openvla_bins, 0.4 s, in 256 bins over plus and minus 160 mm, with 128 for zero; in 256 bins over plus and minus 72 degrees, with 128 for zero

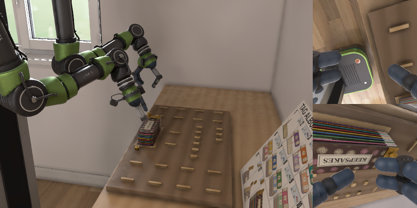R -43 42 1172, 37 66 66, -25 -61 75, 23, tips 0 -21 129, 12 20 131, -12 20 130. L -42 -84 1427, -1 93 37, 84 21 -51, 53, tips 0 36 133, 12 -35 134, -12 -35 134. Base. Camera 583, 1 -93 -37

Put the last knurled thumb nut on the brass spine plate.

121 138 101 163 184 178 46 128 128 128 128 128 128 128 128 128 128 128 128 128 128 128 108 128 128 128 128 128 128 128 128 128 128 128 128
